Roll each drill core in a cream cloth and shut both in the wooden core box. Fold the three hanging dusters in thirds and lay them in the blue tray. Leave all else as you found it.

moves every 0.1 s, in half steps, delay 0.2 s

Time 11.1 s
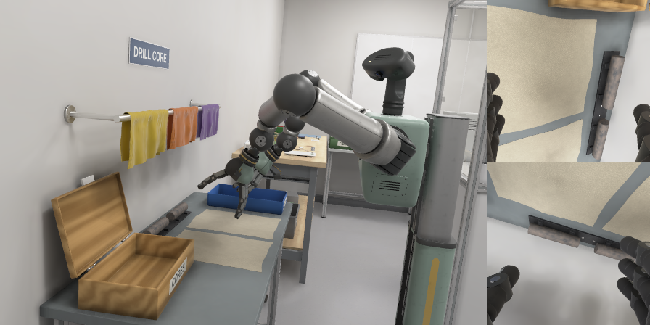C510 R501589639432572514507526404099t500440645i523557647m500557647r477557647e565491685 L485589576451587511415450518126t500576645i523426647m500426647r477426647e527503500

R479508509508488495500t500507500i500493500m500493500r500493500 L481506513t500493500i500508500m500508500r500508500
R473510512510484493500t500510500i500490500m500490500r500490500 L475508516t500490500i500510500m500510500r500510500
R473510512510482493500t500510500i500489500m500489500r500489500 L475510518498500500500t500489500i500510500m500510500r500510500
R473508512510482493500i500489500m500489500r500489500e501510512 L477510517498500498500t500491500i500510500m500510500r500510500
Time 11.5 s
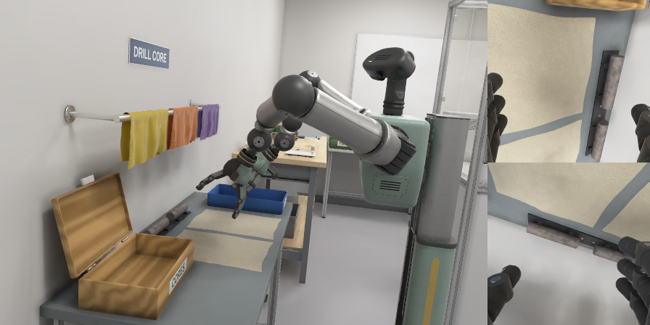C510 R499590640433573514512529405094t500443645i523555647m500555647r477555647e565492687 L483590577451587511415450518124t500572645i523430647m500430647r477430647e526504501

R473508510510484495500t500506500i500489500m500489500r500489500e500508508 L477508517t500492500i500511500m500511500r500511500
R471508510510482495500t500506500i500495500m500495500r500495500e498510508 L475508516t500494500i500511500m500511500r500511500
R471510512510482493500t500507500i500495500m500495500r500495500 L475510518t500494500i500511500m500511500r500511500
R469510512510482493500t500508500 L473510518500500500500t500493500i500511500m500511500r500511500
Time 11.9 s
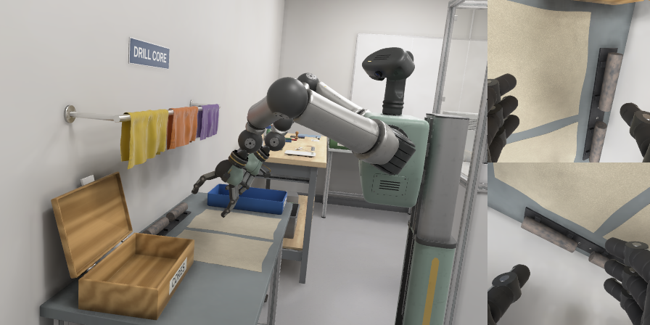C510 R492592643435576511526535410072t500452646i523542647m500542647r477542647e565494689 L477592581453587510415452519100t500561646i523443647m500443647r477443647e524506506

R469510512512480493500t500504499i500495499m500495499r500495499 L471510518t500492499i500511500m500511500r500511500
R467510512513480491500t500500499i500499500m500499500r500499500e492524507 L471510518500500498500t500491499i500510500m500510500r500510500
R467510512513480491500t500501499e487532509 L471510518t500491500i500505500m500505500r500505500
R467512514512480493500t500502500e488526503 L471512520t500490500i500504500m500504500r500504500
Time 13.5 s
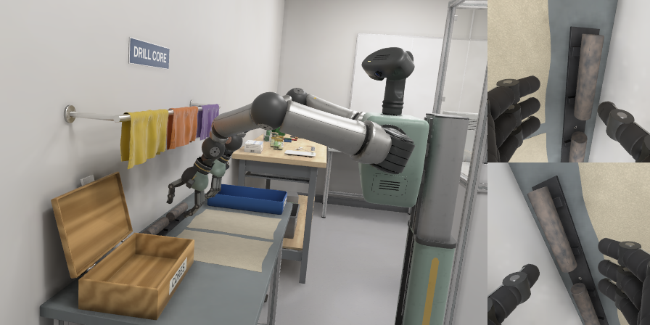C510 R462604653452587507578547459058t500461645i523537647m500537647r477537647e555510686 L449603597456589509413455519057t500539645i523464646m500464646r477464646e516515530

R473508510510484493500 L477508517
R473508508512484493500 L477508515500500498500
R475506508510486495500e480534471 L477508513
R486504505506490496500e489528485 L487504509
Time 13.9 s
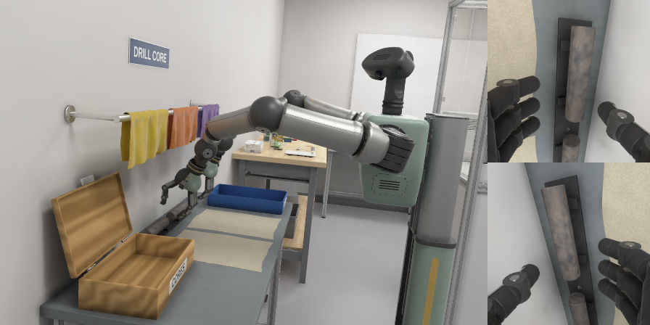C510 R455606656455589508585545473058t500461645i523537647m500537647r477537647e551512679 L444606601456590509412455519057t500539645i523464646m500464646r477464646e515518536

hold
hold
hold
hold
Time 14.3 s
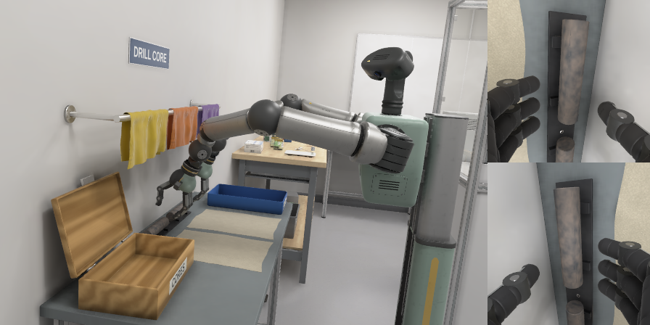C510 R451608657457590509588544482058t500461645i523537647m500537647r477537647e549516676 L440607603457590509412456519057t500539645i523464646m500464646r477464646e515520541

hold
L502500498
R502500498 L502498498
hold
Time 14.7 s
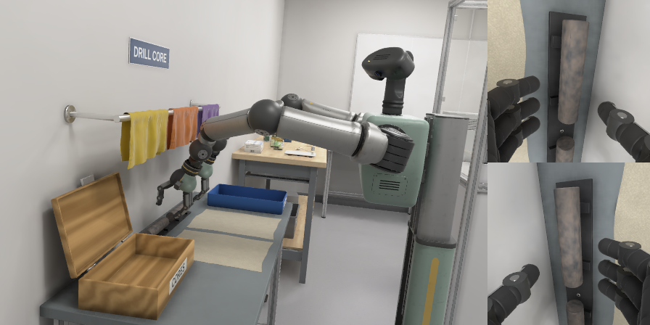C510 R452608657457590509588544482058t500461645i523537647m500537647r477537647e549516676 L440607603457590509412456519057t500539645i523464646m500464646r477464646e515520540

L502498498
hold
hold
R498512502t500503500i500496500m500496500r500496500 L496510502t500496499i500503500m500503500r500503500
R492524503t500505500i500495500m500495500r500495500 L488524503i500502500m500502500r500502500
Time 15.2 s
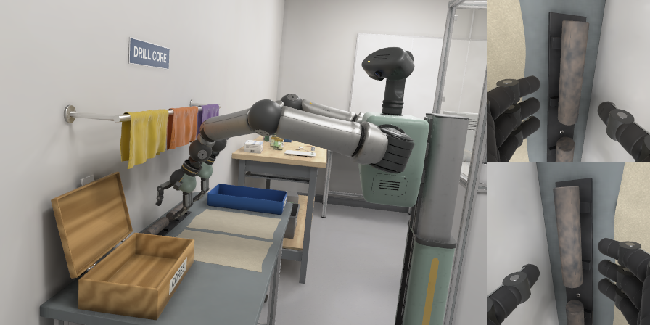C510 R451608657457590509588544482058t500461645i523537647m500537647r477537647e549516675 L440607603457590509412456519057t500539645i523464646m500464646r477464646e515520540

R488534503t500501500i500499500m500499500r500499500 L484532505t500485497i500507499m500507499r500507499
R486534503t500510498i500495499m500495499r500495499 L482532505t500498500i500502500m500502500r500502500
R488534501t500501500i500498500m500498500r500498500 L484534505t500494500i500504500m500504500r500504500
R488532501500500502500t500506499i500496499m500496499r500496499 L484532503t500504502i500500501m500500501r500500501
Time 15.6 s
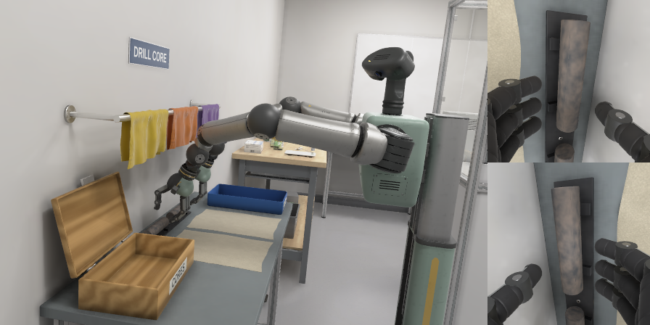C510 R449613657457590509588544482052t500464645i523534647m500534647r477534647e547520674 L437612603457590509412456519050t500534644i523466646m500466646r477466646e515524543

R488530503t500499501i500500501m500500501r500500501 L488530503t500503501
R490528503i500501500m500501500r500501500e491546483 L488526503
R496516502i500501500m500501500r500501500 L494516502
L500502500500498502500
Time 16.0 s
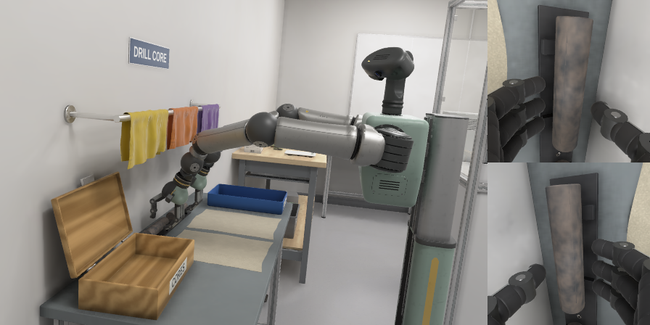C510 R446620658457590509588544482045t500468644i523531646m500531646r477531646e545526670 L433619604457590509412456519046t500532645i523468647m500468647r477468647e515530548

hold
R504496498 L504496498
hold
hold
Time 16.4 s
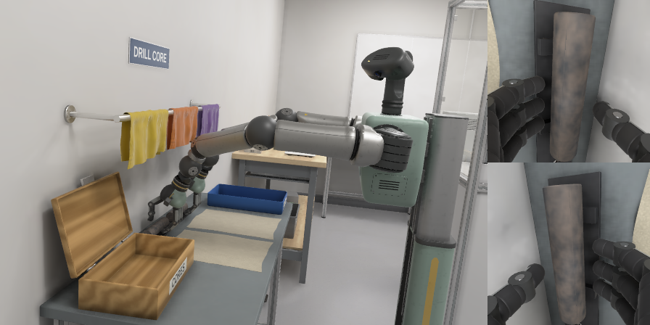C510 R445623658457590509588544482047t500467645i523532646m500532646r477532646e545530670 L432621605457590509412456518048t500533645i523468647m500468647r477468647e515532550

R502502500 L502502500
R500504500 L500504500
R500506500498500500500 L500506500
R500506500 L500508500
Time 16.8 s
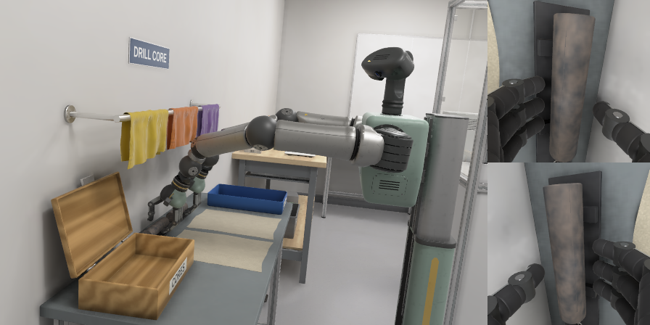C510 R445623658457590509588544482048t500466645i523532646m500532646r477532646e545530670 L432622605457590509412456518048t500534645i523468647m500468647r477468647e515532550

R498508502 L498508500500502500500
R498508500 L498508500
R498508500 L498508500
R500508500 L500508500
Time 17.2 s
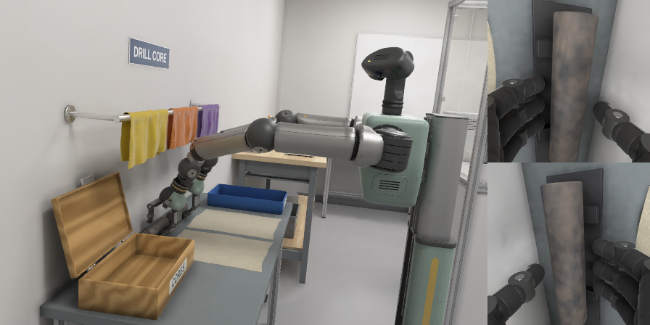C510 R444625658457590508588544481048t500466645i523532646m500532646r477532646e544532668 L431624605457590509412456519048t500534645i523468647m500468647r477468647e515534551

R500506502 L500506498500500498500
R504498500 L504498498500500500500
Li500499500m500499500r500499500
hold
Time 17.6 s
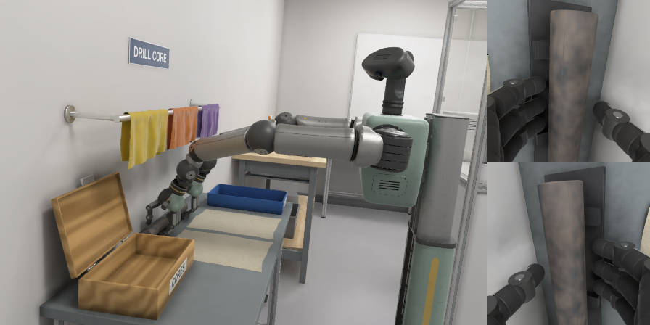C510 R443627658457590509588544481048t500466645i523532646m500532646r477532646e544534667 L430625605458590509412457519047t500534645i523469646m500469646r477469647e515535553

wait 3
Rt500501500 Lt500499500i500501500m500501500r500501500
Rt500504500i500496500m500496500r500496500 L504498498t500496500i500504500m500504500r500504500
Rt500505500i500495500m500495500r500495500 Lt500495500i500505500m500505500r500505500
Rt500505500 Lt500495500i500505500m500505500r500505500
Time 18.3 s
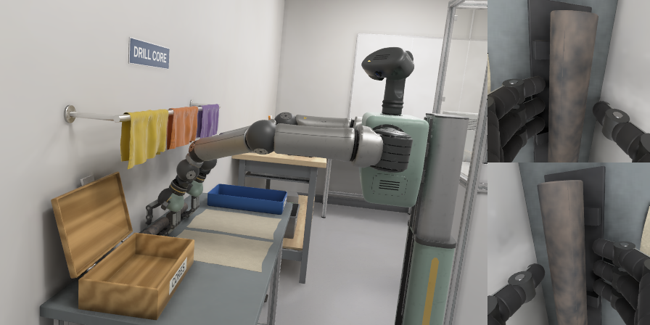C510 R443627658457590509588544481047t500467645i523532646m500532646r477532646e544534667 L430625605457590509412456519047t500533645i523469646m500469646r477469647e515535552

Rt500505500i500495500m500495500r500495500 Lt500495500i500505500m500505500r500505500
Rt500505500i500495500m500495500r500495500 Lt500495500i500505500m500505500r500505500
Rt500505500 Lt500495500i500505500m500505500r500505500
Rt500501500i500496500m500496500r500496500 Lt500495500i500499500m500499500r500499500
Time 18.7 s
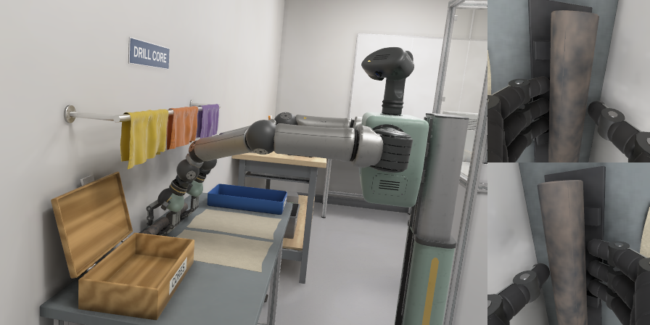C510 R443627658457590509588544481036t500472645i523526646m500526646r477526646e544534667 L430625605457590509412456519036t500528645i523474647m500474647r477474647e515535552

Rt500502499i500499500m500499500r500499500 Lt500494498i500503499m500503499r500503499
Rt500512496i500495499m500495499r500495499 Lt500485495i500509498m500509498r500509498
Rt500522492i500490497m500490497r500491497 Lt500477491i500515496m500515496r500515496
Rt500527489i500487496m500487496r500487496 Lt500477490i500515495m500515495r500515495
Rt500525490 Lt500476490i500515496m500515496r500515496
Rt500525490i500486496m500486496r500487496
hold
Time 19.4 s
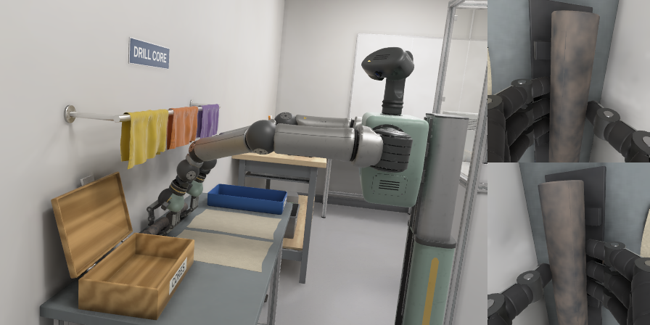C510 R443627658457590509588544481030t500476644i523523646m500523646r477523646e544534667 L430625605457590509412456519030t500524644i523476647m500476647r477476647e515535552

hold
Ri500487496m500487496r500487496
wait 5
R508480498 L506480498
R512464497 L512462497
R516454497 L516454495
R522456497 L523456491500498500500
R530462498500502498500 L531466488500498498500
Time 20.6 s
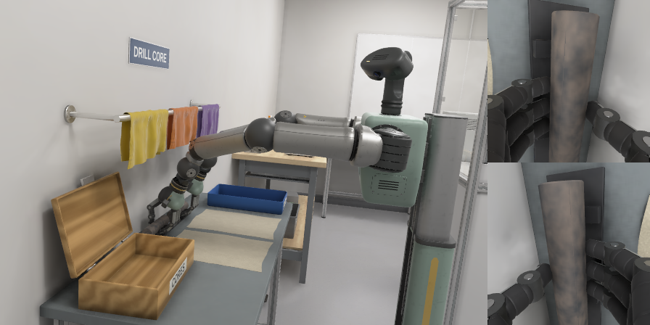C510 R444624658457590509588544481029t500476644i523523646m500523646r477523646e545531669 L431622605457590509412456519030t500524644i523476647m500476647r477476647e515532550

R538474496 L537476488500500496500
R542482497500500496500 L541486485
R546486497 L543486485500500496500
R548486495498500496500 L547486483498500496500
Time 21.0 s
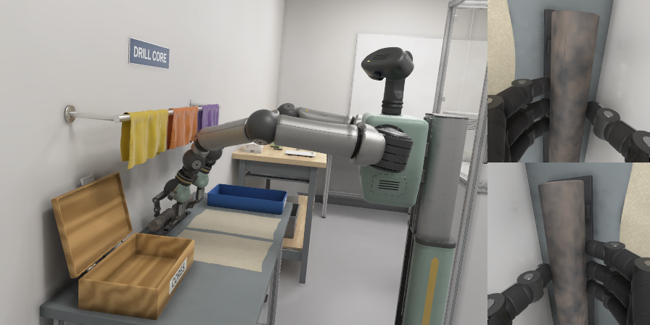C510 R449617657458590509588543481029t500476644i523523646m500523646r477523646e547524675 L437616603458591509411458518030t500524644i523476647m500476647r477476647e514527544

R550486497498500496500 L547486481498502496500
R550486497498500496500 L549486483498502496500
R550488495498500496500 L551488481498500494500
R550490495498500494500 L549490483498500494500
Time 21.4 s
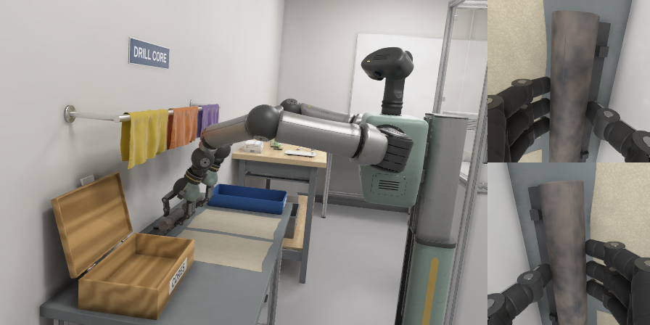C510 R459615657461592508590540481029t500476644i523523646m500523646r477523646e550520682 L446614599461592508410460519030t500524644i523476647m500476647r477476647e514523536

R552494495498500492500 L549492481498500492500
R552496495499502490500 L551496483499500490500
R554498495499502488500e505492508 L551498481497500488500e503494490
R554500495497500488500e507492508 L551500481497502488500e501494490
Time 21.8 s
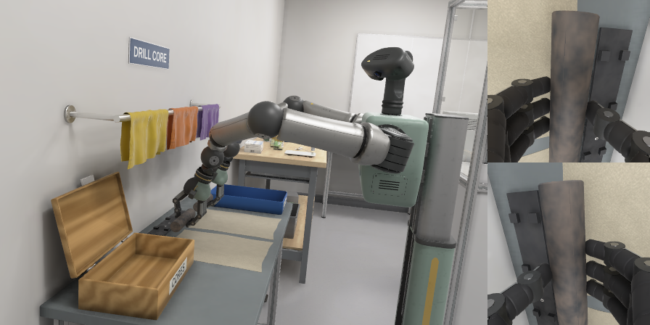C510 R470614656465593507591536480029t500476644i523523646m500523646r477523646e554517688 L456613596465593508409464520030t500524644i523476647m500476647r477476647e515521529

R554500495497500488500e507494510 L551500481497502490500e503496488
R552500495497500488500e505498508 L551498483499500490500e501498488
R550500495499500490500 L549498483499500488500e501502488
R550500495499502490500 L547500483497500488500e500502492
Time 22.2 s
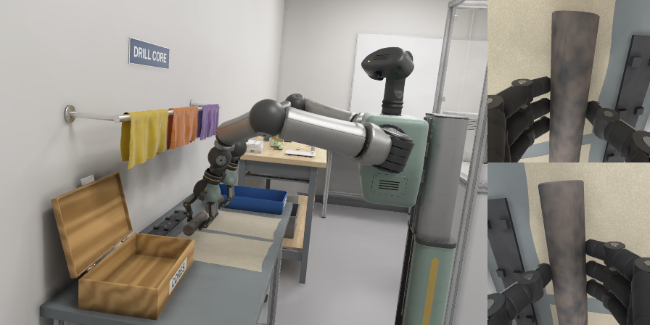C510 R481615655473596506594527479029t500476644i523523646m500523646r477523646e556515691 L467614592473596506406472521030t500524644i523476647m500476647r477476647e515519525

R552500495497500488500 L549502483497500488500e500502494
R550500497497500488500 L547498483497500490500e503496488
R548500495499500490500 L547498483499502490500
R549500493499500490500 L547500483497502490500
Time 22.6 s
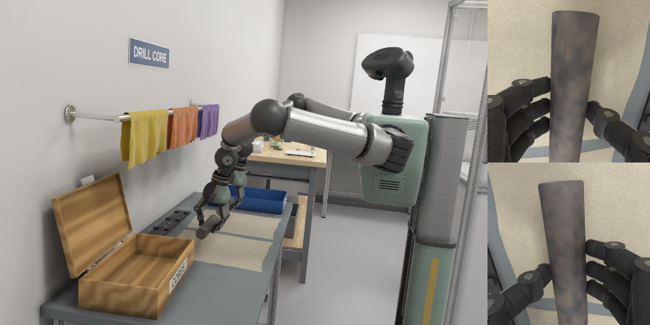C510 R492616654482598504596519478029t500476644i523523646m500523646r477523646e558514694 L477615588482598504404481521030t500524644i523476647m500476647r477476647e516519521

R546500495497502490500 L543500483497500490500
R542504497497502490500 L541502487499500490500
R538510496498500492500 L539506488498500492500
R532518496 L535516488498500494500
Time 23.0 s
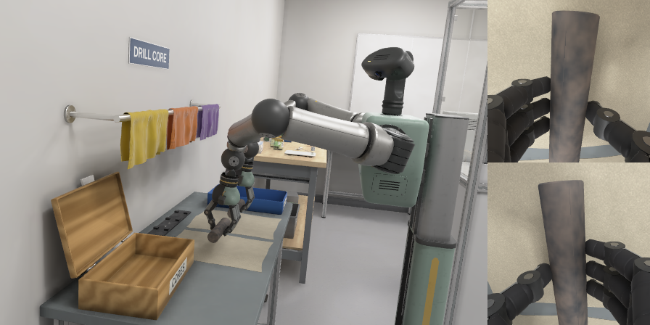C510 R502617653489599502597511477029t500476644i523523646m500523646r477523646e560515697 L487616584489599502403489522030t500524644i523476647m500476647r477476647e516519517

R526524496 L529522490
R524530495 L525526492
R522528495t500524491i500486496m500486496 L522526495
R514516497 L516516497
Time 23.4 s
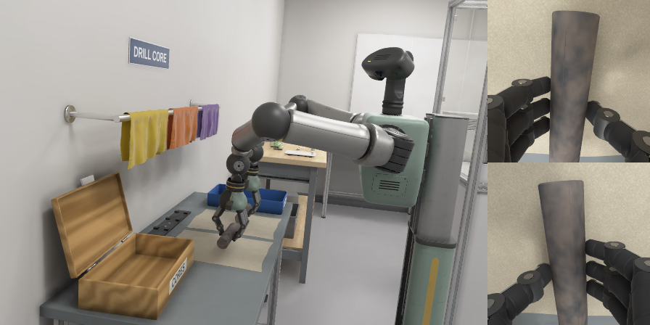C510 R509622652493600502597507477029t500476644i523523646m500523646r477523646e561517699 L494620582494600502403493522030t500524644i523476647m500476647r477476647e516521515

hold
hold
hold
hold
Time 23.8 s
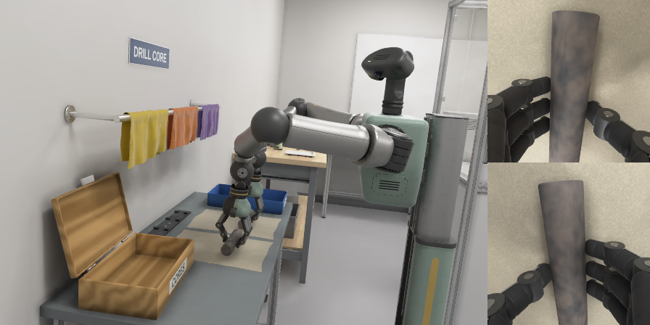C510 R512626651493600502597507477029t500476645i523523646m500523646r477523646e561520699 L497624581494600502403493522030t500524644i523476647m500476647r477476647e516524514

hold
R504494500
R504492500
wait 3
R502498498 L502496500
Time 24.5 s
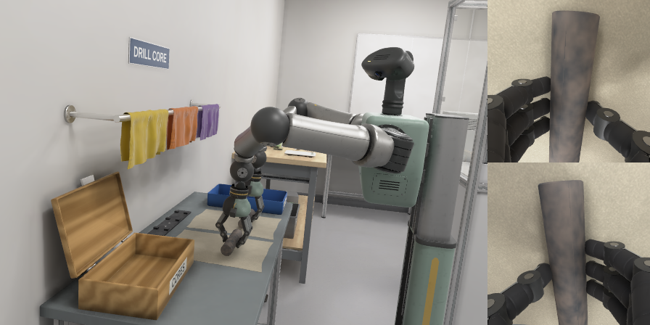C510 R512626651493600502597507477029t500476645i523523647m500523646r477523646e561520699 L496624581494600502403493522030t500524644i523476647m500476647r477476647e516524514

R502500498 L502500500
R502500500 L502502498
R504500500 L504502498
R504502500 L504500500
R502502500 L504500500
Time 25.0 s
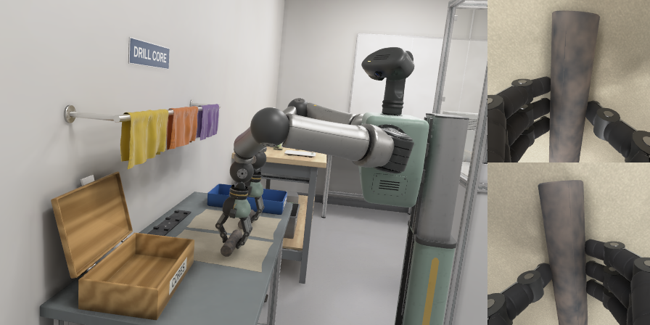C510 R512627651493600502597507477029t500476645i523523647m500523646r477523646e561520699 L496625581494600502403493522030t500524644i523476647m500476647r477476647e516524514

R502500500e495498492 L502502500
R502500498 L502502498
R504502498 L502500498
R502494500 L502494500
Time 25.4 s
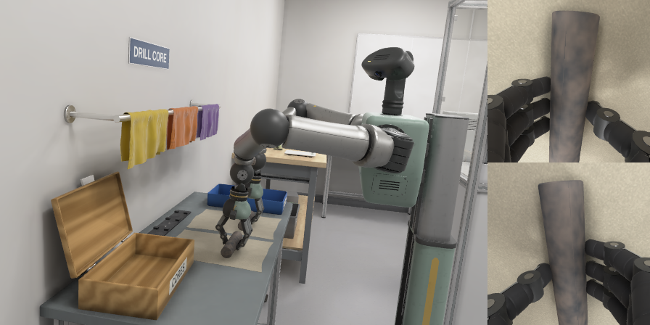C510 R512628651493600502597507477029t500476645i523523646m500523646r477523646e560520699 L496626581494600502403493522030t500524644i523476647m500476647r477476647e516525515

R502494500
R502496500
hold
hold
